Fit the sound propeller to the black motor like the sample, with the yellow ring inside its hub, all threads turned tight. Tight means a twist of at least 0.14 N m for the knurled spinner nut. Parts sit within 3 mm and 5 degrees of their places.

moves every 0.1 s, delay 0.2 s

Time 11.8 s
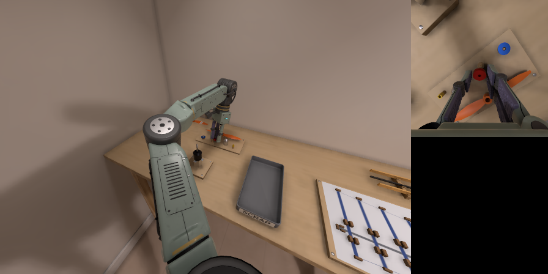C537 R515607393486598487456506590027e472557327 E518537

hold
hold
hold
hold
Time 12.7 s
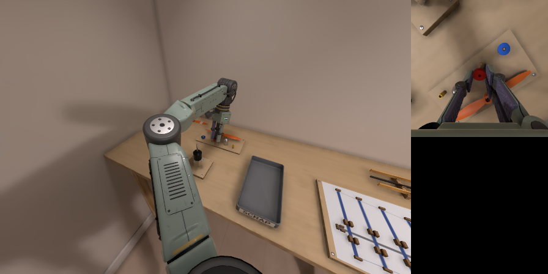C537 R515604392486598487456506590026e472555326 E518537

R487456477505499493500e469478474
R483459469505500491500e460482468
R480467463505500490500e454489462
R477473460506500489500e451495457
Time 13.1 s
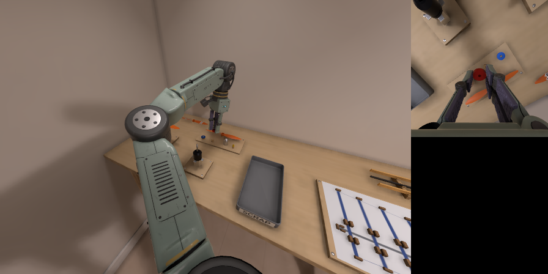C537 R510586384494600493456504590026e460545316 E518537

R475480457507500488500e450503453
R475486455506500488500e451511450
R475494455506500488500e455518449
R476500458506500489500e460524451
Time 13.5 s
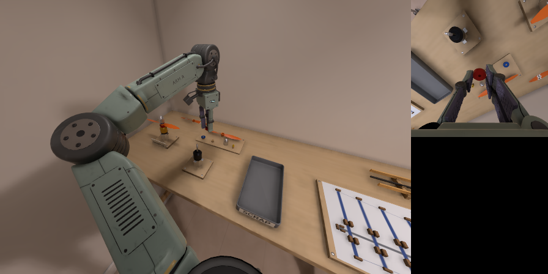C537 R501575367510599504456501590026e439545296 E518537

R483507469503500493500e473522465
R490511481501500496500e484517479
R496509492e493509491
R498504498
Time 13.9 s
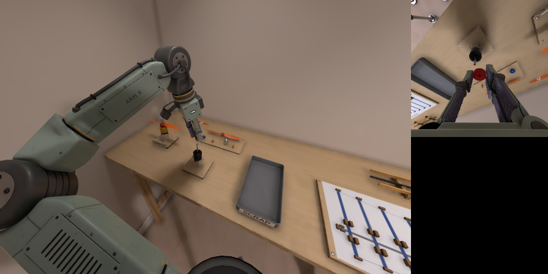C537 R492576351522597512456499590026e427554279 E518537

hold
hold
R501503500
R501507499
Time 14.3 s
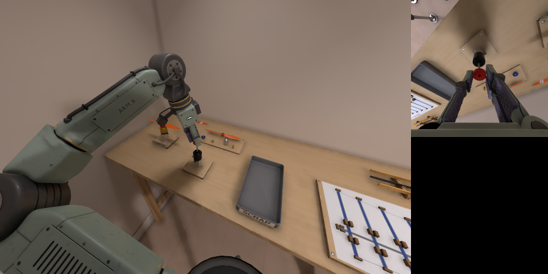C537 R491577350523597511456500590026e426555279 E518537

R501511499
R500512500500502500500
R500508501500511501500
R500505501500522501500e502509511
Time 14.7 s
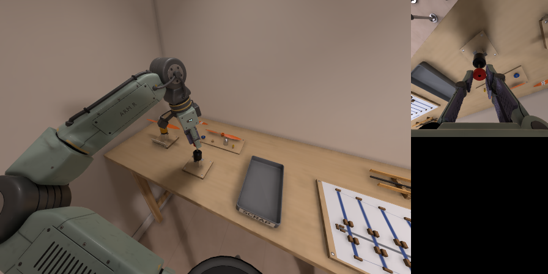C537 R492581350523597511456500590026e425558279 E518537

R500504501500533500500e504501510
R499505502500539501500e506491508
R499507501500537500500e507492510
R499510501500531500500e505501511
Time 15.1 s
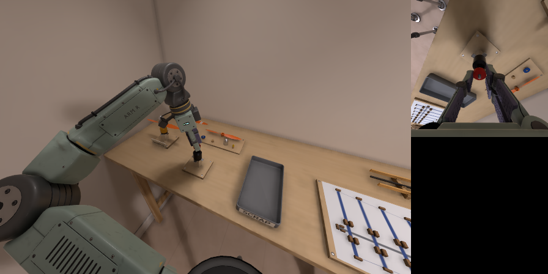C537 R492583350525597502492500600025e427558283 E518537

R499509501501519500500e502503506
R499507501501510500500e501499502
Re500498499
R499501500500501501500
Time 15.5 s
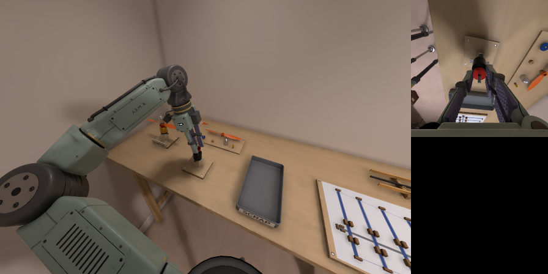C537 R492587351525597492531500595025e428558286 E518537

hold
hold
R499500500500499500510
hold
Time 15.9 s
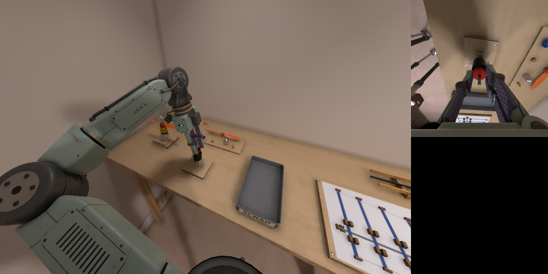C537 R492587351524597492533500594025e428558286 E518537

hold
hold
hold
hold
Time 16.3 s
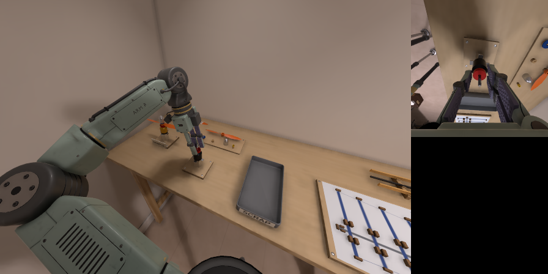C537 R491587351524597492532500595036e428558286 E518537

R500494500
R500484500
R505478503501502501489e508486506
R513478508502505502500e513483513
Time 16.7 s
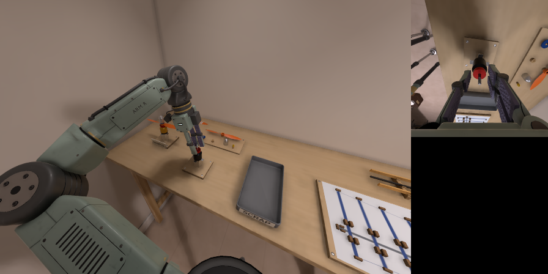C537 R491584351524597492532500595036e429557286 E518537

R522483514503509503500e519484522
R532492521504512505500e524487530
R538501525505514506500e529490535
R541505526505515506500e532492535
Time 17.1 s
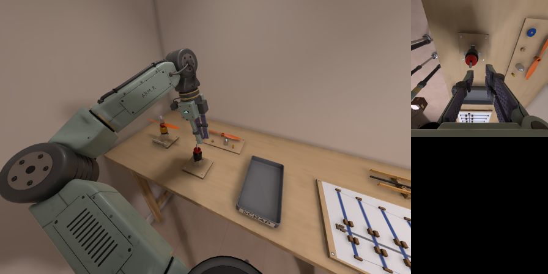C537 R500577357518598493544498590025e436550295 E518537

R541508526505515506500e534496535
R542511527505515506500e536498534
R540515526504514506500e536499530
R537520524503512505500e534502527
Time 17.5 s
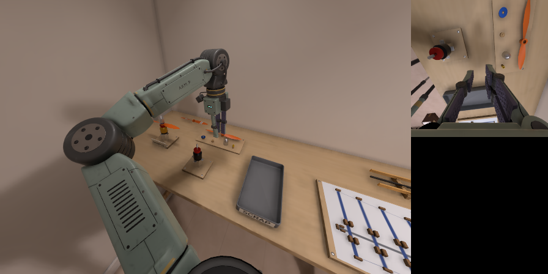C537 R518580368508600497563498578025e451548310 E518537

R533526521503511505500
R526532517502508504500
R518531512502504502500
R509525506501502500500
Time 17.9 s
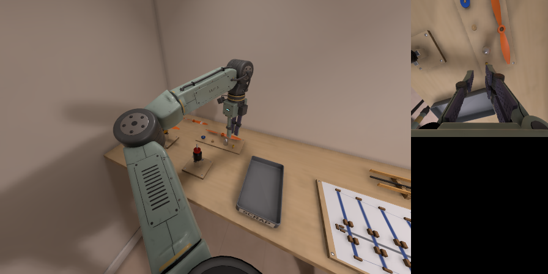C537 R532591377500600499575501567025e465551321 E518537

R503516502e499505501
R500508500e498501499
hold
hold
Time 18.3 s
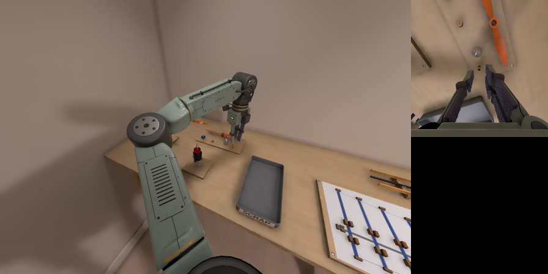C537 R535598379500600499576501565025e466554323 E518537

hold
R500507500
R499514500
R499515500
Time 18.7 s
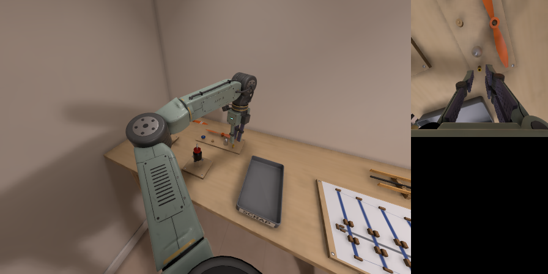C537 R534599378500600500576500565025e465554323 E518537

R500513499
R500510499
R500508500
hold
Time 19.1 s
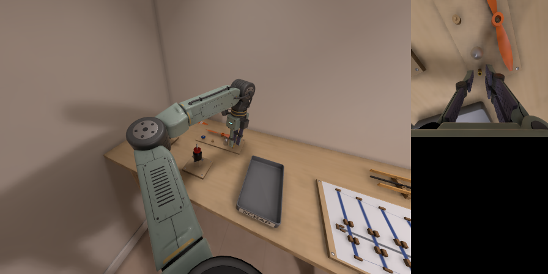C537 R534605378500600500576500565025e464558323 E518537

R500501500
R500500500500500500476
hold
hold
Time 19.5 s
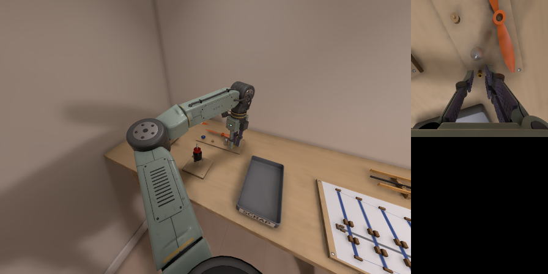C537 R534606378500600500576500565025e464558323 E518537

hold
hold
hold
hold
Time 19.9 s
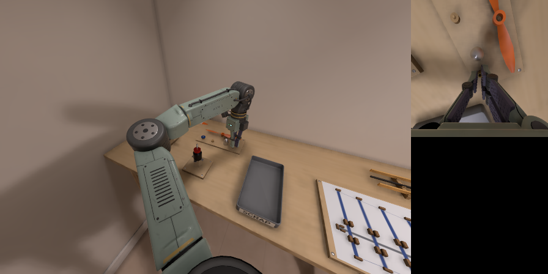C537 R534606378500600500576500565007e464558323 E518537

hold
hold
hold
R499488499e500491497
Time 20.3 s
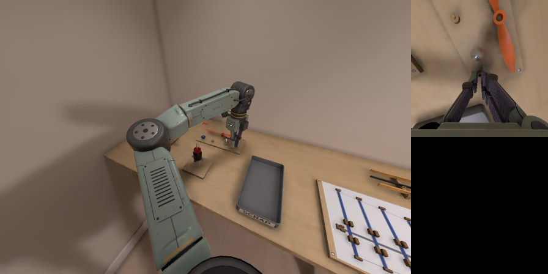C537 R534606378500600500576500565006e464558323 E518537

R497474498e500485495
R491461494e497482492
R484456489e492480487
R475456484e485479482
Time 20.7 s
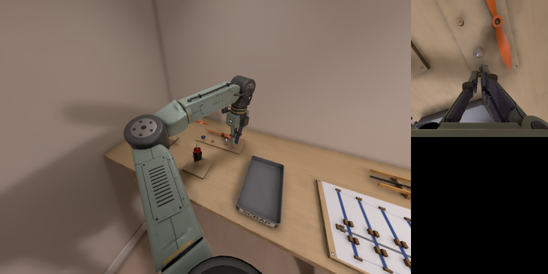C537 R533596377500600500576500565006e464553322 E518537

R470462480e480483479
R464468476e474487475
R460474473e471491471
R457481471e469495469
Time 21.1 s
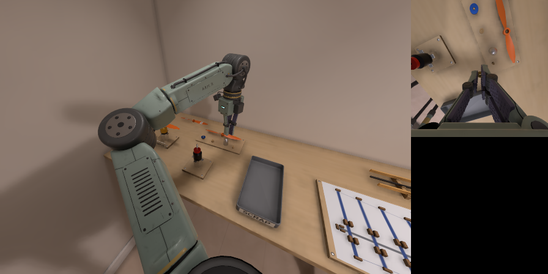C537 R520579369500600500576500565006e455546312 E518537

R456488471e469500468
R456495471499500501500e469504467
R460502473e472507469
R470508480
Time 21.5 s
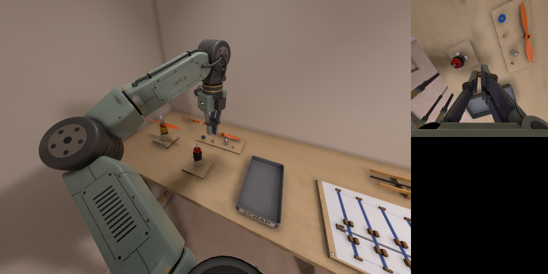C537 R502573356500600500576500565006e441545298 E518537

R482512488
R492509495
R497504499
hold
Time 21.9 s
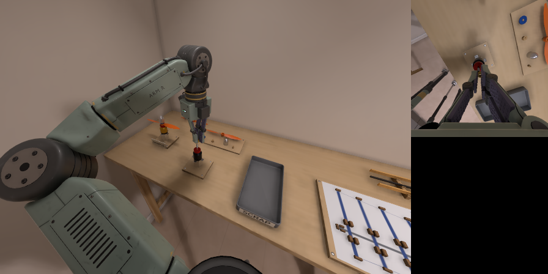C537 R493577350500600500576500565006e434549290 E518537

hold
R500504500
R500508500
R500511500e499500498
R500511500499498500500e499495495
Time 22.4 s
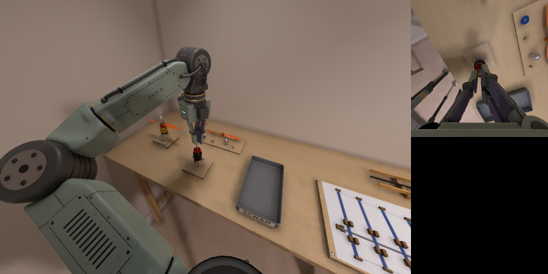C537 R492578350499600500576501565006e434550290 E518537

R500508500500490500500e500493494
R501505500500479500500e500491493
R501504500500467500500e501488492
R500504500500461500500e502485490
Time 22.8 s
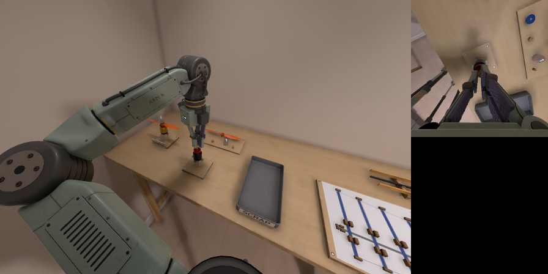C537 R492582350499600499568501573006e434547288 E518537

R500505500500462500500e501492494
R500505500500468500500e500497497
R500504500500480500500
R500503500500490500500
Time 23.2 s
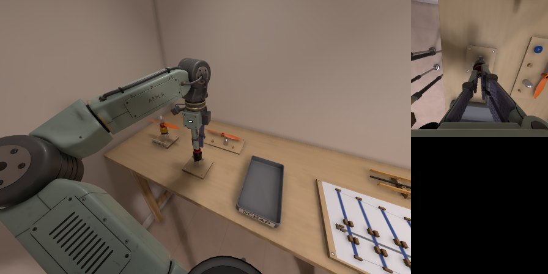C537 R493584350500600499521501598006e434543285 E518537

R500503500
R500501500
hold
hold
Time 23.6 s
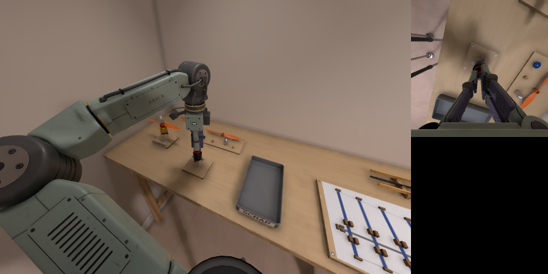C537 R493585350500600499507501600006e434543285 E518537

R500500500500500500513
hold
hold
hold
hold
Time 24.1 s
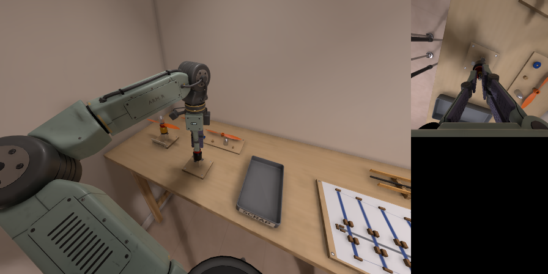C537 R493585350500600499507501600017e434543285 E518537

hold
R500494500
R500483500e501504506
R506479508500502500513e506506517
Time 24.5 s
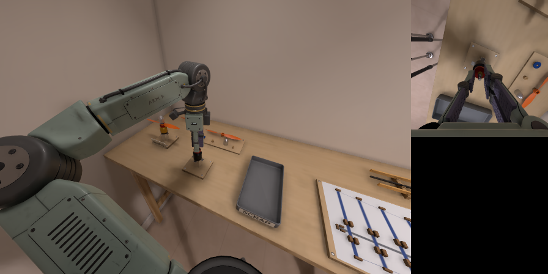C537 R493584350500600499507501600019e434543285 E518537

R514484524500506500500e517501528
R522492537500509500500e525498535
R526498542501510500500e530499538
R527502544501510500500e532501538
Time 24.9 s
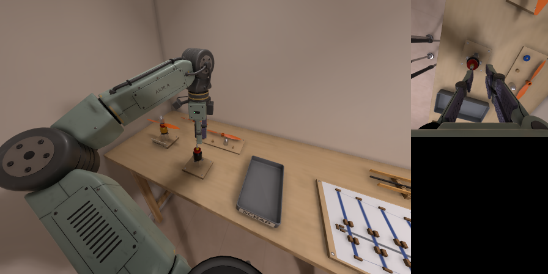C537 R498577359501600498515502599033e440544296 E518537

R527505543501509500500e533504536
R527508544501509500500e535506535
R527511545502510500500e537508534
R526515544502510500500e537509530
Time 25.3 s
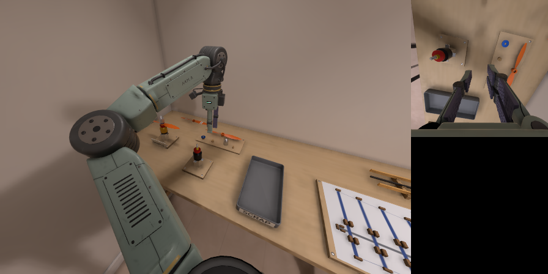C537 R509579378500600498528502596032e455545312 E518537

R526519542502509500500e537511527
R523525538501507500500e534514524
R519531532501505500500
R513532523502504500500
